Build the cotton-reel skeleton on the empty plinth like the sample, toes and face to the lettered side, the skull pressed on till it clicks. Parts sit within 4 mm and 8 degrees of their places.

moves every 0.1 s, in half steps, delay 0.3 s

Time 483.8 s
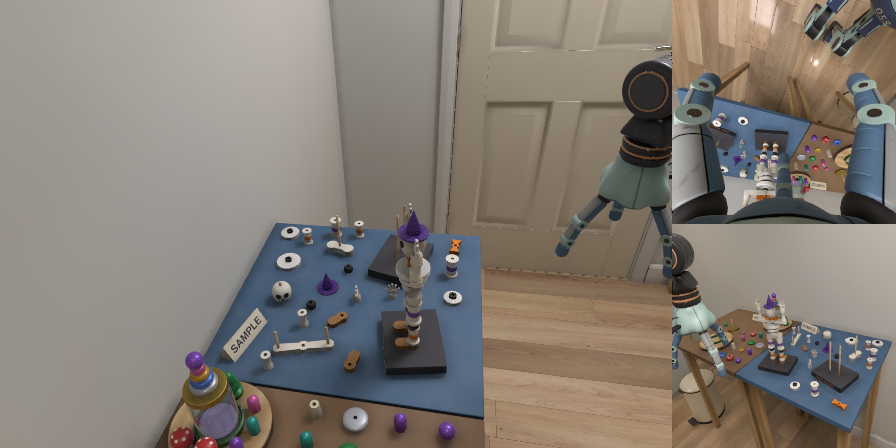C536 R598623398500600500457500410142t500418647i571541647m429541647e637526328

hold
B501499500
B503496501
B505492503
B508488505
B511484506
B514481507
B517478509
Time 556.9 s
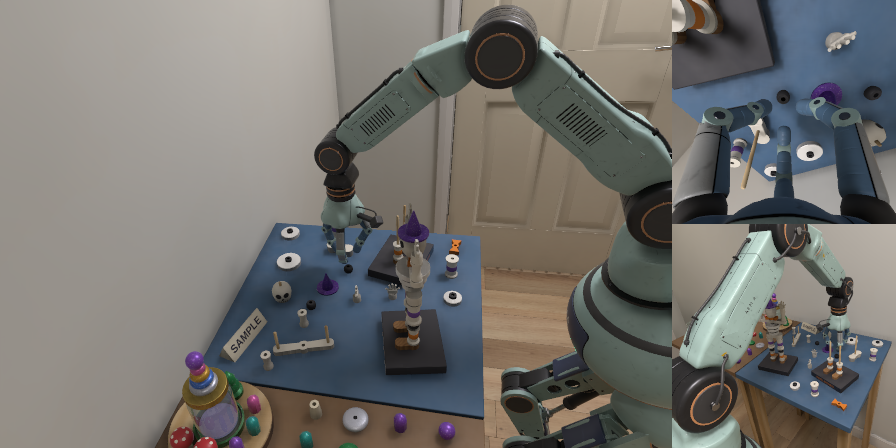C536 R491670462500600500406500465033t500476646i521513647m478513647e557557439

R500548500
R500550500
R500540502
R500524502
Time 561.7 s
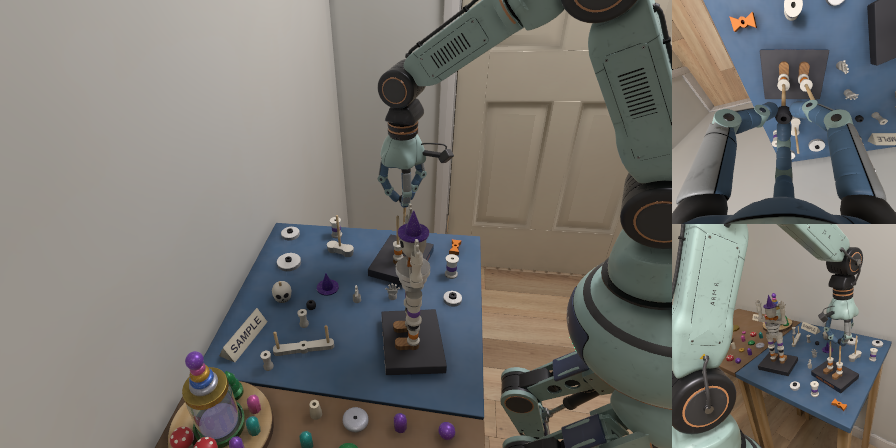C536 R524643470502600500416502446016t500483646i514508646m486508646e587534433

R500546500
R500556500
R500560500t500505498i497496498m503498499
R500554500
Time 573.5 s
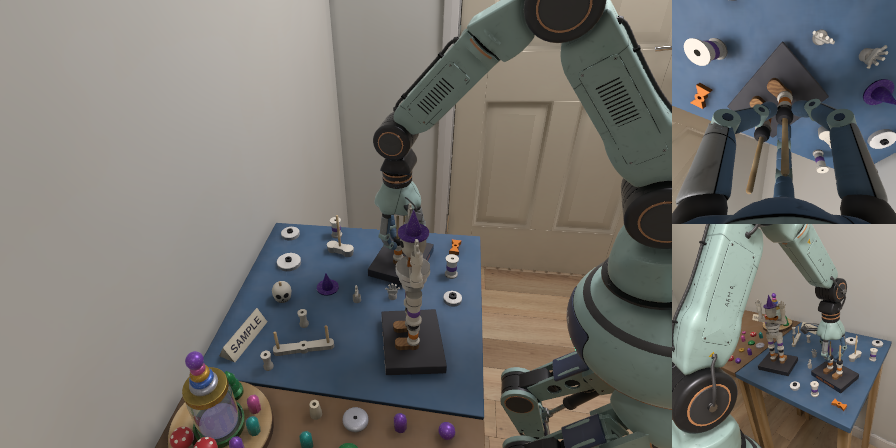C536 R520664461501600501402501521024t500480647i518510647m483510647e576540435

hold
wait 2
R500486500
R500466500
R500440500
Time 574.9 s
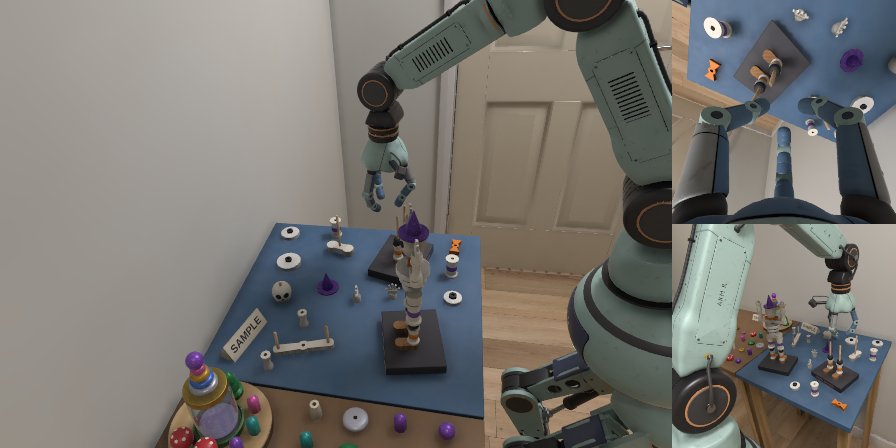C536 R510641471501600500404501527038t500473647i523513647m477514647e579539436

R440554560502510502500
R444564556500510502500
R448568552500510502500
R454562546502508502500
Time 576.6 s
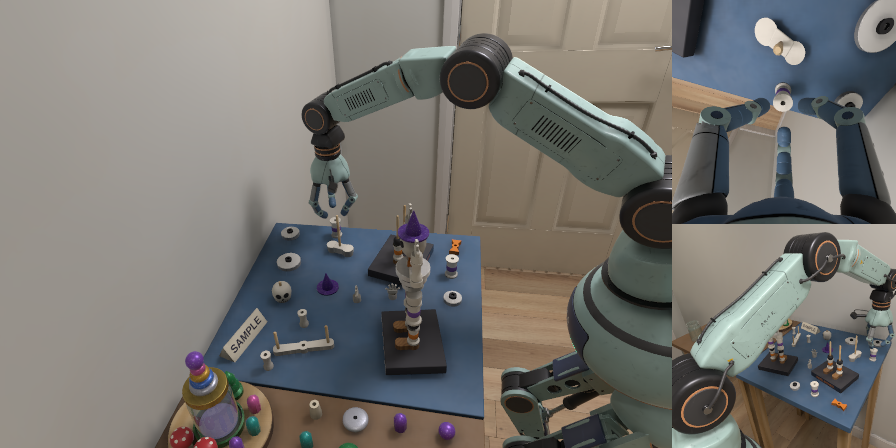C536 R484668498501600500409501541038t500473647i523514647m477514647e553572456

R500522500
R500508500
hold
Rt500505500i496497500m505497500
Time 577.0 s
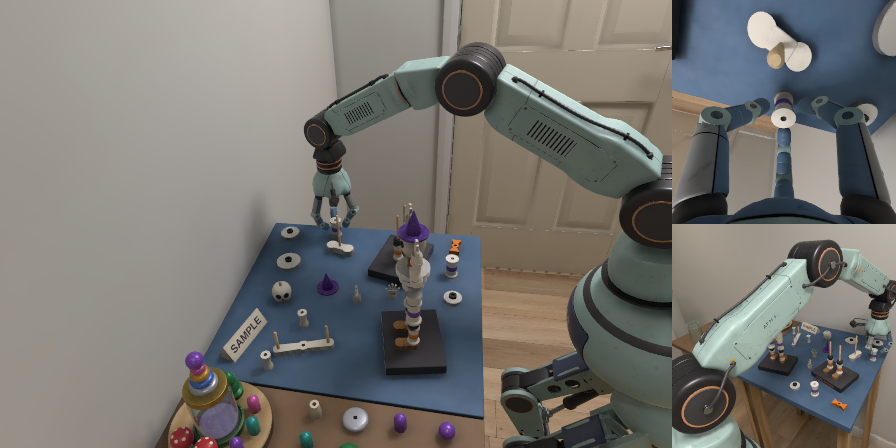C536 R484675498500600500409500541038t500473647i523514647m477514647e551575457

hold
Rt500505500i496497500m505497500
Rt500505500i495498500m505497500
Rt500505500i495498500m505497500
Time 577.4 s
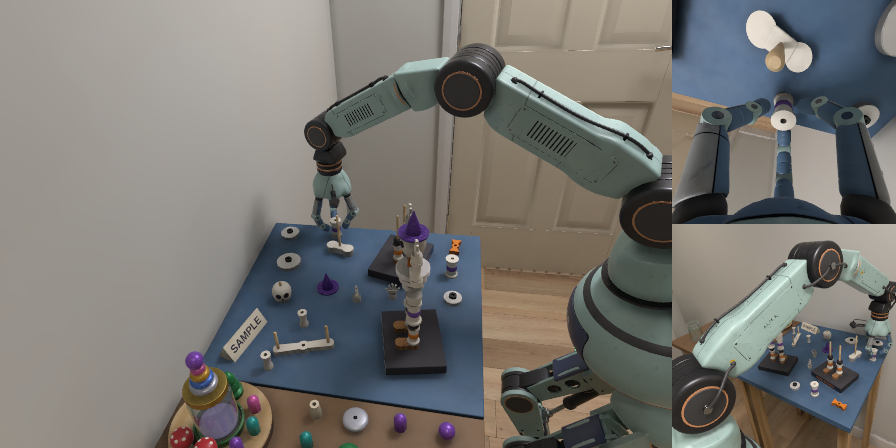C536 R484676498500600500409500541031t500476647i521512647m480512647e551576457

Rt500505500i495498500m505497500
Rt500505500i495497500m505497500
Rt500503500i495497500m503498500
Rt500503498i496497497m505497497
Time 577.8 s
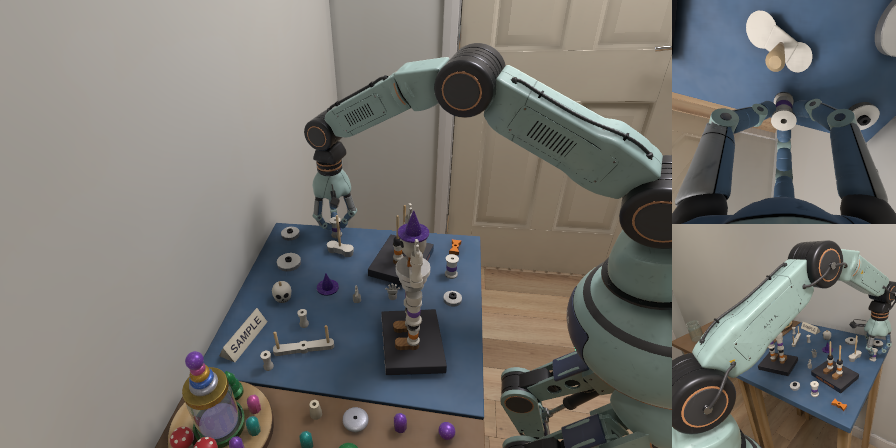C536 R484676498500600500409500541020t500482647i516510647m485509647e551576457

R500502500t500504497i494496496m507496496
hold
Ri495497497m505497497
hold
hold
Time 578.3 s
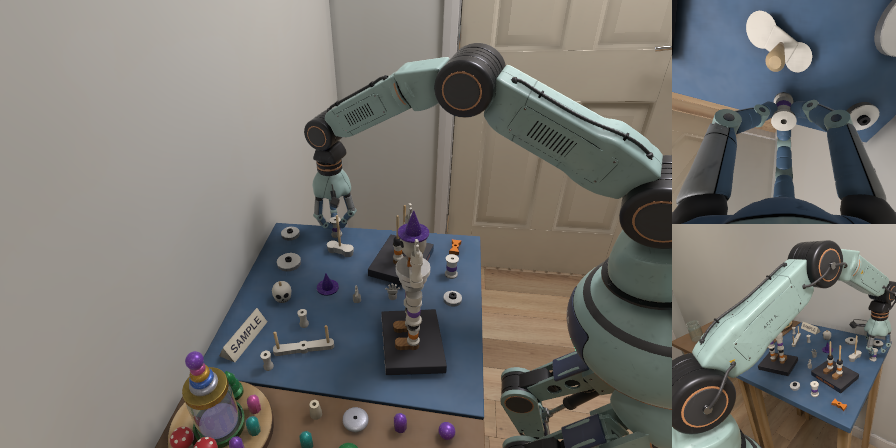C536 R484676498500600500409500541017t500483646i515508646m487508647e551576457

R508486494
R519468487
R535444481500502500500
R547426474
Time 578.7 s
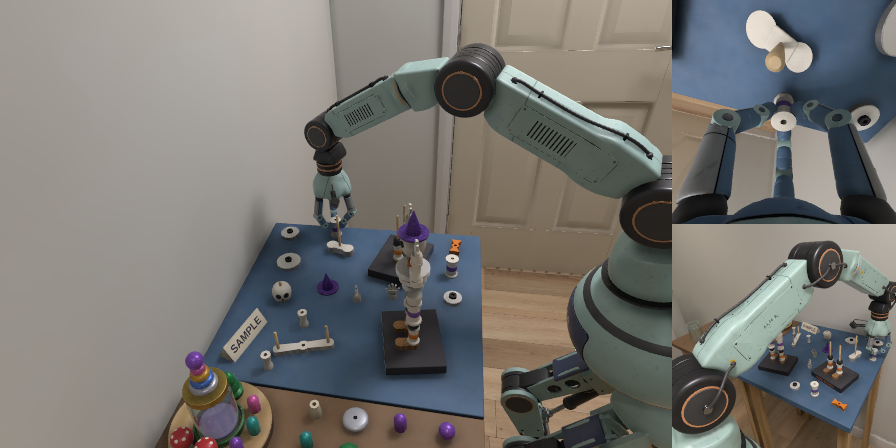C536 R485676498500600500409500541017t500483646i515508646m487508647e552574457

R555416468500502500500
R561416464
R566420461500502498500
R570426459500504498500
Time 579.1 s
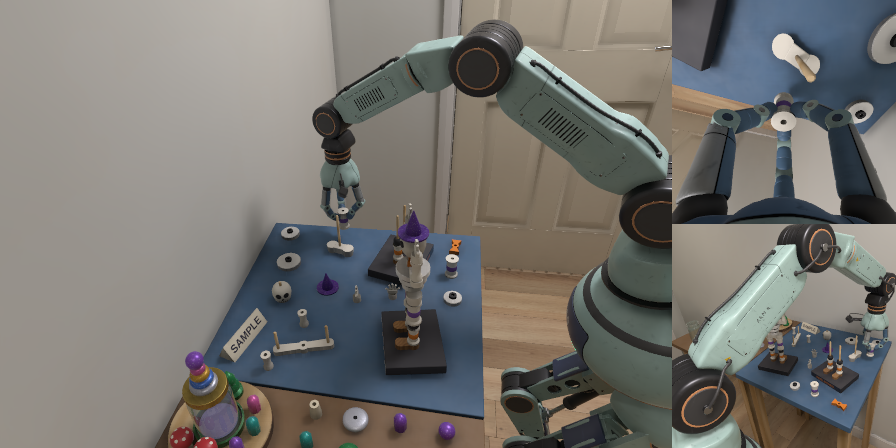C536 R493662493500600500409500542017t500483646i515508646m487508647e561558451

R574432455
R578440453
R574452457498502498500
R566464461498504498500
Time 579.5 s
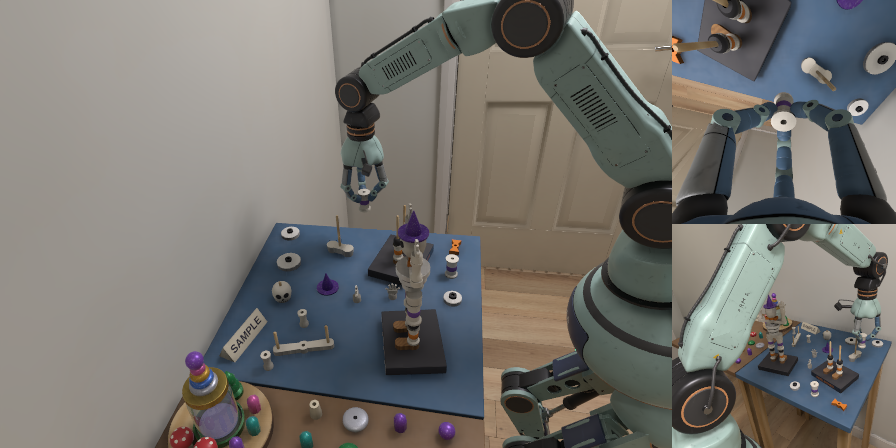C536 R507646484499600501410499544017t500483646i515508646m487508647e576542441

R547476472
R529486483i495498498m505496497
R514494493500500498500
hold
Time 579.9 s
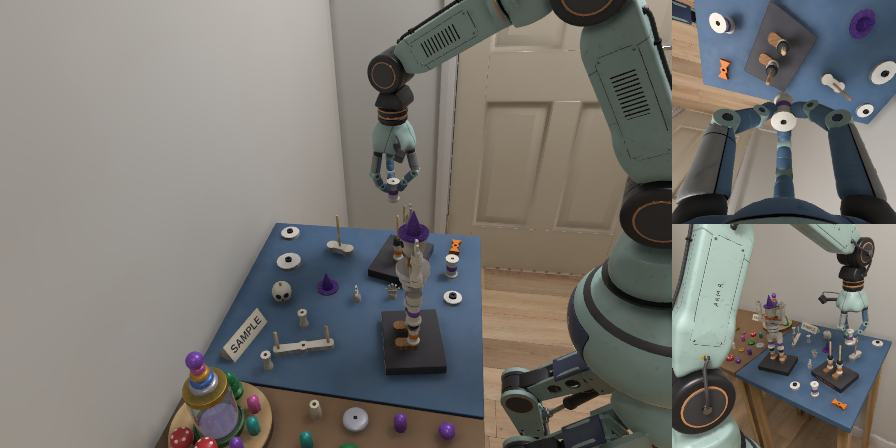C536 R522636475499600500411499546017t500483646i515508646m487508647e589533433

hold
hold
hold
hold
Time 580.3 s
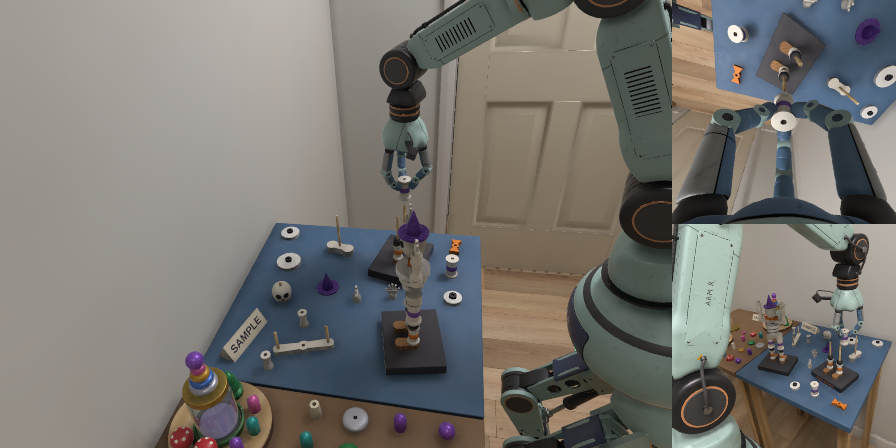C536 R525635473500600500411500546017t500483646i515509646m487508646e591532432

hold
R500504488
R499510480
R499514484
R500518492
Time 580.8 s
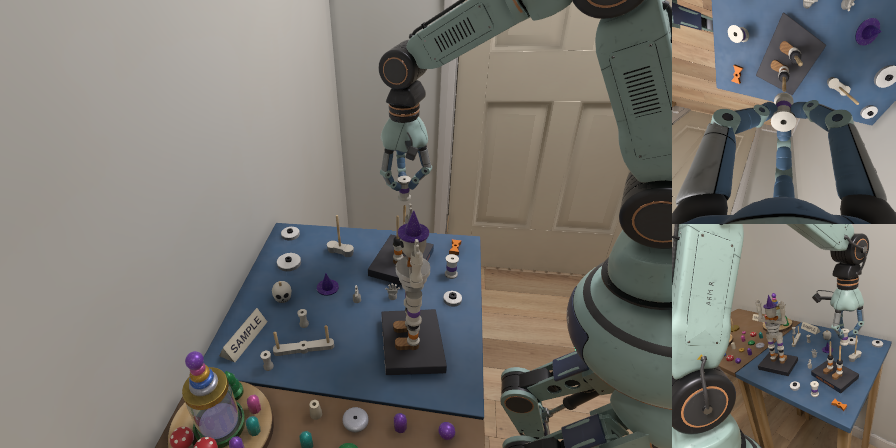C536 R525635472500600500411500546017t500483646i515509646m487508646e591532432

R500524498
R500530500498500500500
R500542500
R500552500
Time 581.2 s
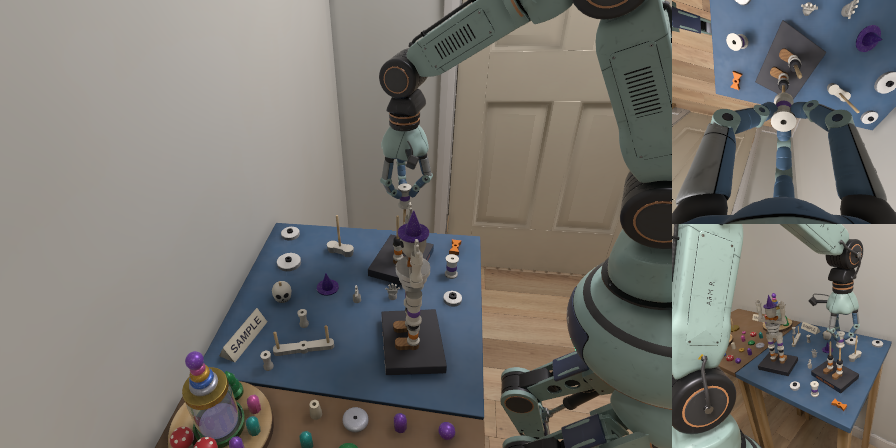C536 R525639470500600500411500546017t500483646i515509646m487508646e589533432

R500550500
R500540500
R502526500
R500512500i496496498m505496498
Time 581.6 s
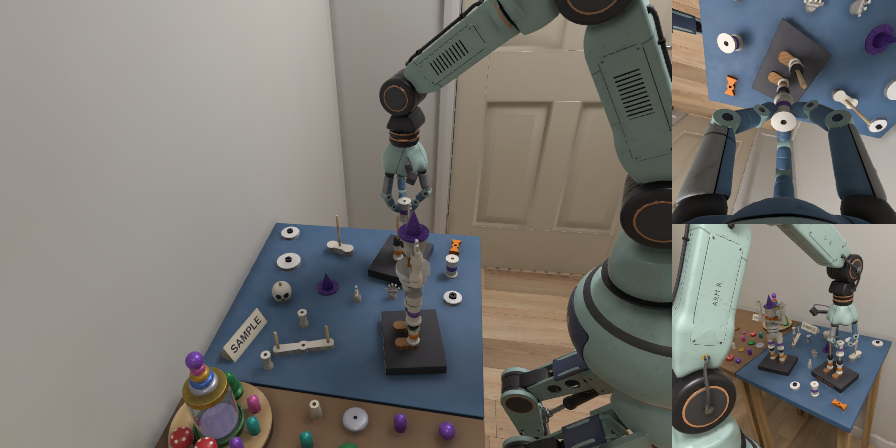C536 R525649470500600499411501546017t500483646i515509646m486508646e585535435

R500504500
hold
hold
Rt500502499i498499499m502498499
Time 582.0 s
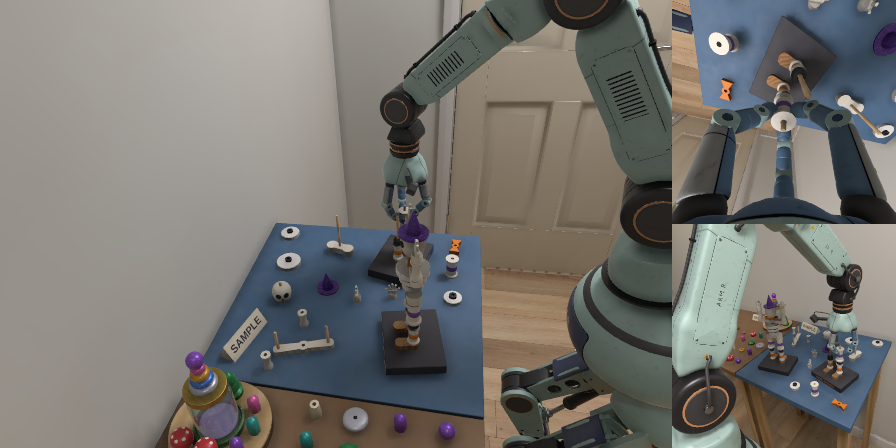C536 R525653470500600499411501546017t500483646i515508646m486508647e583536436

Rt500501500i499500500m499500500
Rt500498500i502501500m498501500
Rt500496500i504502500m496502500
Rt500491500i508504500m491505500
hold
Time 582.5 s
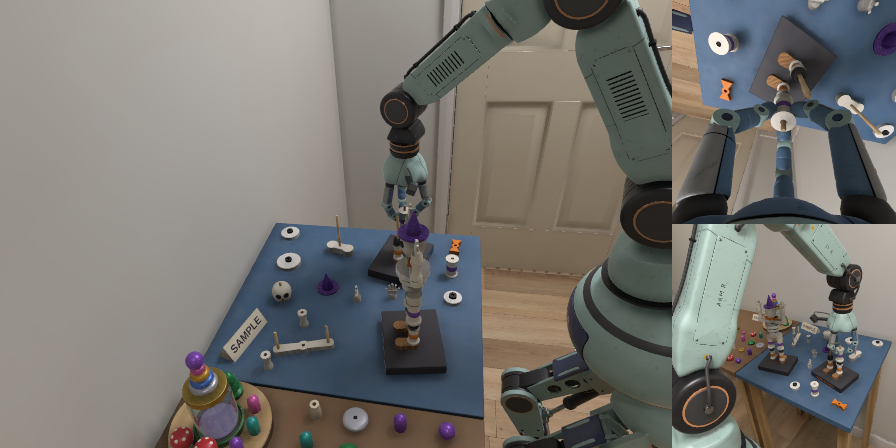C536 R525653470500600500411501546019t500482646i515509646m485508647e583536436

Rt500495500
Rt500499500m498502500
hold
hold
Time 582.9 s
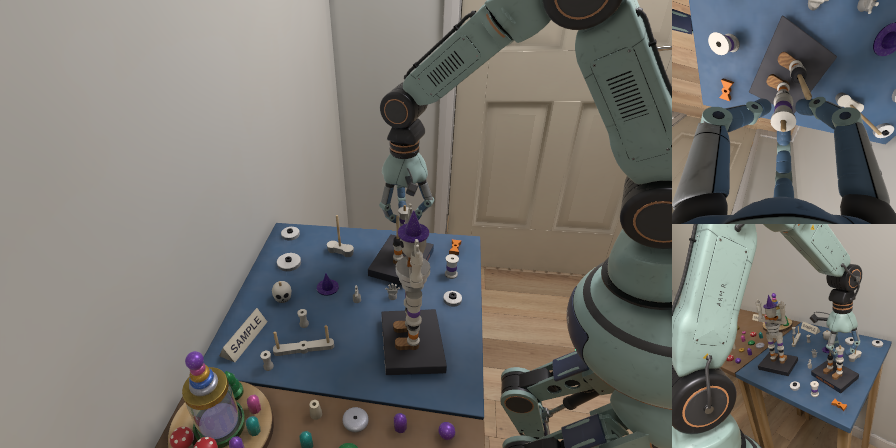C536 R525653470500600499411501546036t500473646i523512646m477513647e583536436

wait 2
R500484500
R504466498t500499500i500501500
R519452487500494500500
R537452474500486500500
R558476462502478500500
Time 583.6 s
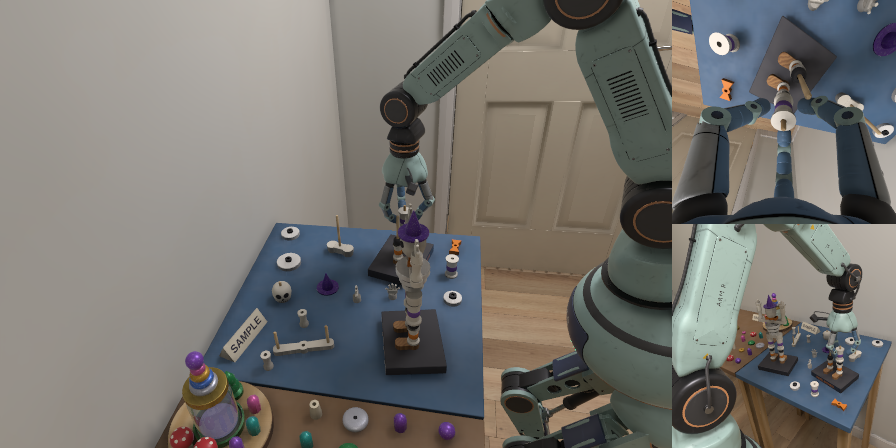C536 R525651470500600499411501546037t500474646i523513646m477514647e585535434

R572510453502474498500
R566548455500476498500
R553574464498480500500
R545580472498482500500
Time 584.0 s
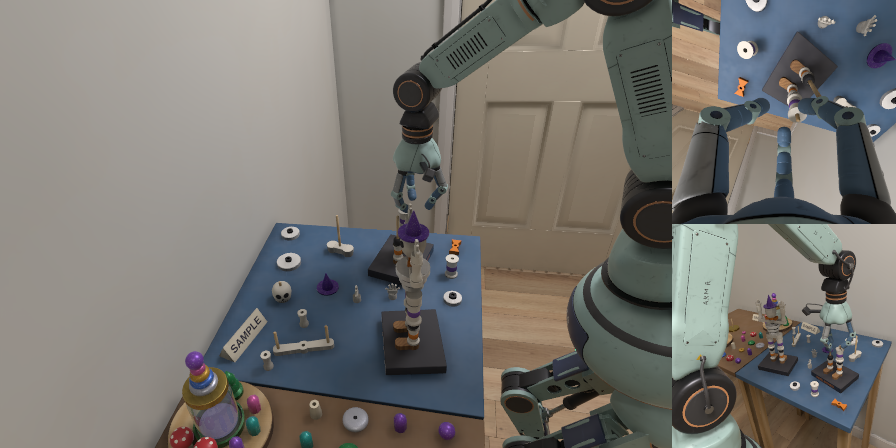C536 R534644463500600501406500534038t500473646i523514647m477514647e597529428

R537570476500486500500
R527548483500492500500
R516528489500494498500
R508514496
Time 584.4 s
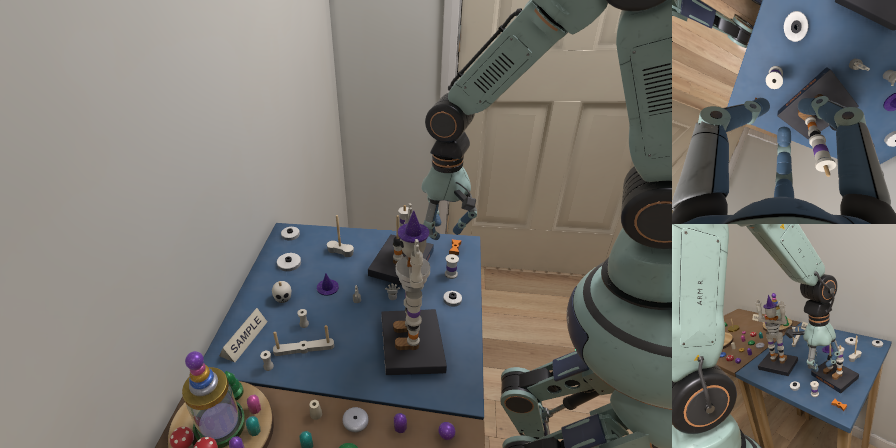C536 R546659456500600500402500520038t500473646i523514647m477514647e595530428

R502504498500500500500
R500500500
hold
hold
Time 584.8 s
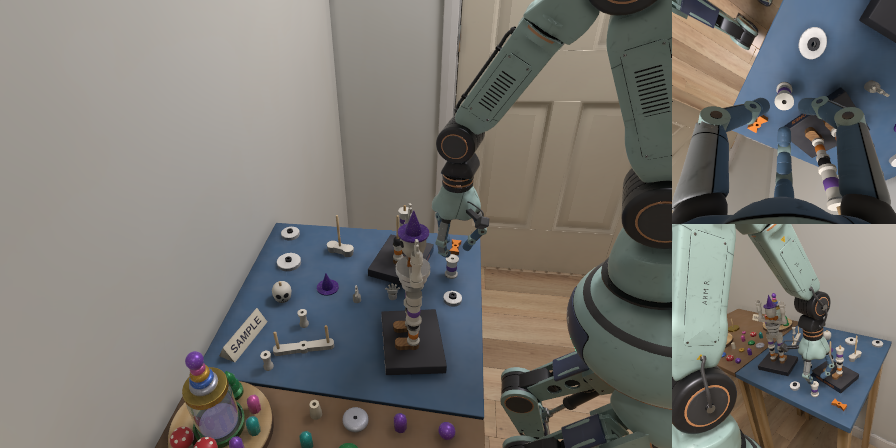C536 R549664454501600500401501516038t500473646i523514647m477514647e593531429

R498514500
R498530500
R500542500
R500544500
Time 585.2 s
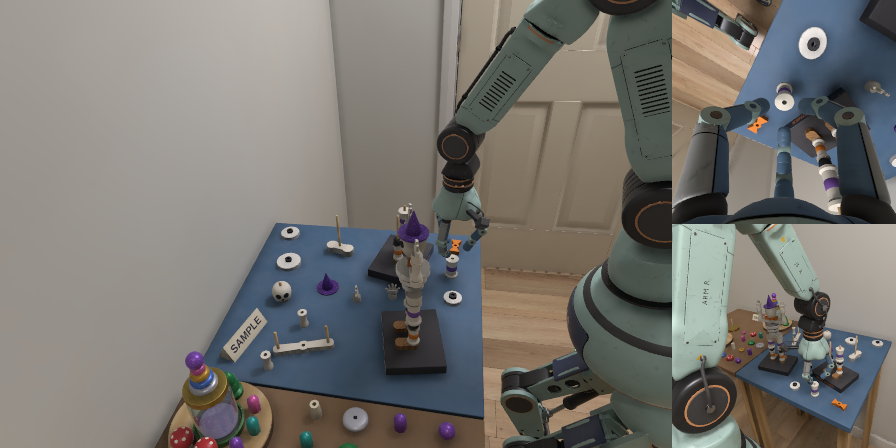C536 R549666454501600500401500516038t500473646i523514647m477514647e592531429

R500536500500500502500
R500522500
R500510500
hold
